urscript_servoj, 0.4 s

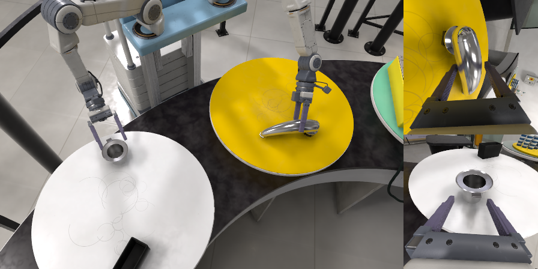R joints 75 61 121 110 64 -1, 583 -525 130, 90 -8 -44, -8 -100 0, 80. L joints 3 61 81 87 30 154, 923 103 149, 54 -46 -70, 59 -39 71, 66. Torso joints 760. Camera 1213 -550 1085, -43 29 -86, 55 83 1
servoj([1.3125, 1.0611, 2.1049, 1.9248, 1.1253, -0.0257]) # right
rq_move(0) # right
servoj([0.0582, 1.0658, 1.4126, 1.5167, 0.5149, 2.6954]) # left
rq_move(44) # left
set_torso([0.760])

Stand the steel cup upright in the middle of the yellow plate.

servoj([1.3038, 1.0676, 2.1013, 1.9367, 1.1252, -0.0288]) # right
servoj([0.1505, 0.8769, 1.6104, 1.4651, 0.5697, 2.6702]) # left
rq_move(1) # left
